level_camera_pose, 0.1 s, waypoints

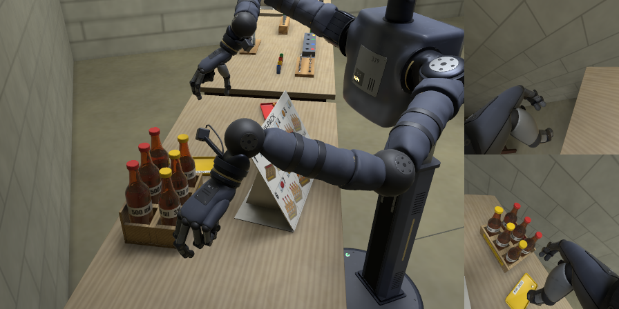R -70 555 1207, 0 100 0, -97 0 -24, 70, tips 15 4 124, 24 89 125, 6 90 125, -10 40 66, -21 39 60. L -73 590 607, 0 100 0, 75 0 66, 44, tips 15 -17 125, 24 -76 126, 7 -77 125, -10 -40 66, -21 -39 59. Base. Camera 903, -1 54 84, 100 2 0
R483639552500600500403500476070t500500500i500500500m500500500r500500500l500500500 L482648402500600500575500566044t500500500i500500500m500500500r500500500l500500500 B500500500

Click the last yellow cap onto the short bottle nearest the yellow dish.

done
